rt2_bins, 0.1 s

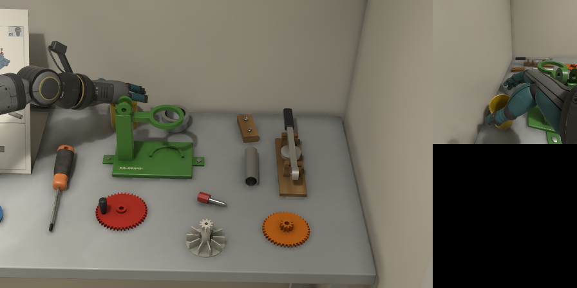R 693 -260 84, 76 -9 -65, -11 -99 0, 70, tips 12 -1 105, 18 81 105, 3 81 105. Base. Camera -448 -408 911, 77 -3 -64, -1 -100 4

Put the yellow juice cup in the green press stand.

0 128 127 121 128 128 128 34 128 128 128 128 128 128 128 128 128 128 128 128
